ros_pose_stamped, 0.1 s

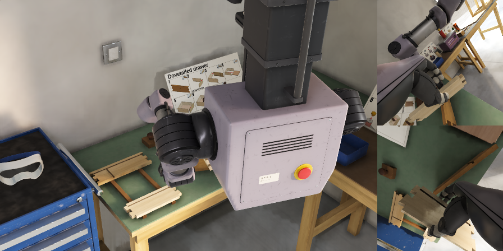R 617 -23 166, -4 93 -36, 14 -35 -92, 73, tips 15 2 125, 24 90 125, 5 91 125, -15 90 121, -36 84 111. L 543 18 226, 2 -32 -95, 14 94 -31, 35, tips 15 -22 124, 23 -72 125, 5 -72 125, -13 -71 122, -33 -72 110. Base. Camera -873 471 1281, 80 -24 -55, -29 -96 1
right_pose: {position: {x: 0.6174, y: -0.0227, z: 0.1661}, orientation: {x: -0.822, y: -0.070, z: -0.022, w: 0.564}}
right_gripper: {position: 0.0734}
right_thumb: {thumb_x: 0.0151, thumb_y: 0.0020, thumb_z: 0.1247}
right_index: {index_x: 0.0245, index_y: 0.0903, index_z: 0.1255}
right_middle: {middle_x: 0.0050, middle_y: 0.0905, middle_z: 0.1252}
right_ring: {ring_x: -0.0147, ring_y: 0.0903, ring_z: 0.1213}
right_little: {little_x: -0.0358, little_y: 0.0840, little_z: 0.1105}
left_pose: {position: {x: 0.5430, y: 0.0180, z: 0.2262}, orientation: {x: 0.066, y: 0.985, z: -0.161, w: 0.019}}
left_gripper: {position: 0.0346}
left_thumb: {thumb_x: 0.0150, thumb_y: -0.0222, thumb_z: 0.1243}
left_index: {index_x: 0.0227, index_y: -0.0718, index_z: 0.1255}
left_middle: {middle_x: 0.0050, middle_y: -0.0719, middle_z: 0.1253}
left_ring: {ring_x: -0.0129, ring_y: -0.0712, ring_z: 0.1217}
left_little: {little_x: -0.0333, little_y: -0.0722, little_z: 0.1096}
base: {forward: 0.0000, left: 0.0000, turn_left: 0.000}

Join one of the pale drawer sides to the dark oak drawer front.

right_pose: {position: {x: 0.6169, y: -0.0104, z: 0.1667}, orientation: {x: -0.814, y: -0.016, z: -0.007, w: 0.580}}
right_gripper: {position: 0.0585}
right_thumb: {thumb_x: 0.0186, thumb_y: 0.0478, thumb_z: 0.1168}
right_index: {index_x: 0.0225, index_y: 0.0654, index_z: 0.1236}
right_middle: {middle_x: 0.0050, middle_y: 0.0757, middle_z: 0.1233}
right_ring: {ring_x: -0.0137, ring_y: 0.0823, ring_z: 0.1212}
right_little: {little_x: -0.0364, little_y: 0.0854, little_z: 0.1099}
left_pose: {position: {x: 0.5433, y: 0.0185, z: 0.2264}, orientation: {x: 0.065, y: 0.985, z: -0.161, w: 0.020}}
left_gripper: {position: 0.0343}
left_thumb: {thumb_x: 0.0151, thumb_y: -0.0226, thumb_z: 0.1245}
left_index: {index_x: 0.0226, index_y: -0.0711, index_z: 0.1260}
left_ring: {ring_x: -0.0134, ring_y: -0.0718, ring_z: 0.1218}
left_little: {little_x: -0.0336, little_y: -0.0722, little_z: 0.1096}
base: {forward: 0.0000, left: 0.0002, turn_left: 0.000}
